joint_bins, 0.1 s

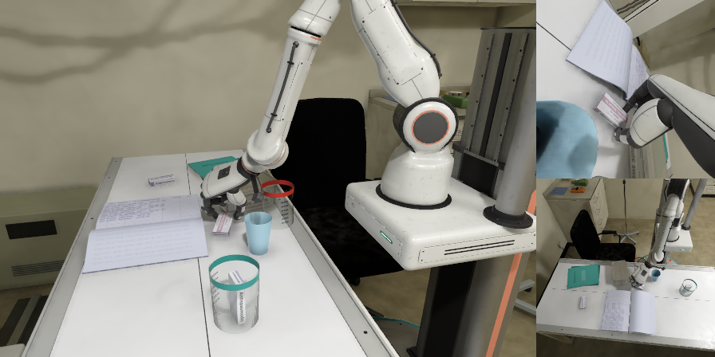R joints 23 26 136 -149 36 115, 480 -273 34, -14 -43 -89, 94 -33 1, 25, tips 21 33 177, 22 97 178, 9 62 103, -14 57 92, -30 56 83. Torso joints 510. Camera 591 715 540, -22 -90 -37, -97 24 0

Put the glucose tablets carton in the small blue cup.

128 118 130 140 121 118 42 128 128 128 128 128 128 128 128 128 128 128 128 128 128 128 128
